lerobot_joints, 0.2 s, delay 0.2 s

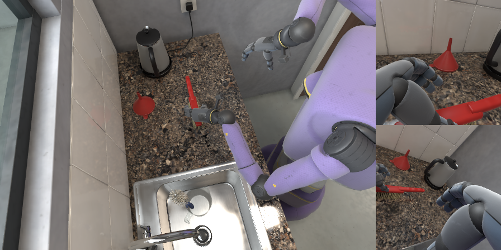R joints 117 4 -89 102 -102 93 -82, 410 59 1252, 0 0 -100, 100 0 0, 83, tips 17 -11 104, 26 92 107, 7 92 107. L joints 26 32 -29 105 8 -62 99, 583 236 1019, 51 -52 -68, -71 -70 0, 60, tips 17 -3 106, 26 -78 107, 7 -78 107. Torso joints 444. Camera 248 679 1971, 30 -33 -90, -83 -55 -7
{"right_j1.pos": 117.4, "right_j2.pos": 4.1, "right_j3.pos": -88.7, "right_j4.pos": 102.2, "right_j5.pos": -102.0, "right_j6.pos": 92.9, "right_j7.pos": -82.3, "right_grip.pos": 100, "right_thumb_x.pos": 16.7, "right_thumb_y.pos": -10.8, "right_thumb_z.pos": 104.2, "right_index_x.pos": 26.3, "right_index_y.pos": 91.8, "right_index_z.pos": 106.6, "right_middle_x.pos": 7.2, "right_middle_y.pos": 91.8, "right_middle_z.pos": 106.6, "left_j1.pos": 26.3, "left_j2.pos": 31.9, "left_j3.pos": -28.8, "left_j4.pos": 105.3, "left_j5.pos": 7.5, "left_j6.pos": -61.7, "left_j7.pos": 98.6, "left_grip.pos": 72, "left_thumb_x.pos": 16.7, "left_thumb_y.pos": -2.6, "left_thumb_z.pos": 105.6, "left_index_x.pos": 26.3, "left_index_y.pos": -77.7, "left_index_z.pos": 106.8, "left_middle_x.pos": 7.2, "left_middle_y.pos": -77.7, "left_middle_z.pos": 106.8, "t1.pos": 443.7}

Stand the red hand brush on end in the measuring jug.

{"right_j1.pos": 117.3, "right_j2.pos": 4.1, "right_j3.pos": -88.7, "right_j4.pos": 102.2, "right_j5.pos": -102.0, "right_j6.pos": 92.9, "right_j7.pos": -82.3, "right_grip.pos": 100, "right_thumb_x.pos": 16.7, "right_thumb_y.pos": -10.8, "right_thumb_z.pos": 104.2, "right_index_x.pos": 26.3, "right_index_y.pos": 91.7, "right_index_z.pos": 106.6, "right_middle_x.pos": 7.2, "right_middle_y.pos": 91.7, "right_middle_z.pos": 106.6, "left_j1.pos": 26.1, "left_j2.pos": 31.5, "left_j3.pos": -28.9, "left_j4.pos": 104.4, "left_j5.pos": 7.0, "left_j6.pos": -60.8, "left_j7.pos": 98.6, "left_grip.pos": 67, "left_thumb_x.pos": 16.7, "left_thumb_y.pos": -6.6, "left_thumb_z.pos": 105.6, "left_index_x.pos": 26.3, "left_index_y.pos": -75.7, "left_index_z.pos": 106.8, "left_middle_x.pos": 7.2, "left_middle_y.pos": -76.7, "left_middle_z.pos": 106.8, "t1.pos": 443.7}
